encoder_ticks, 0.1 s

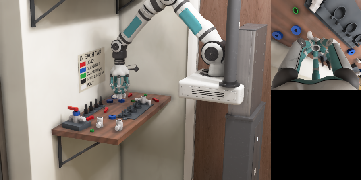R joints 3 36 101 -1 42 -82, 604 -29 90, 0 -1 -100, 18 98 -1, 21, tips 0 -18 148, 18 -5 146, 11 15 148, -11 15 147, -17 -6 146. Torso joints 705. Base. Camera -485 1873 666, 45 -86 -25, -89 -46 0
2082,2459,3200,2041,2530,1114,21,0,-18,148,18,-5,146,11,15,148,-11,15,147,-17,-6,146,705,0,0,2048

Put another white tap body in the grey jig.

2084,2407,3269,2040,2515,1342,6,0,-8,143,5,-1,140,2,2,140,-2,2,140,-6,-2,140,705,0,0,2048
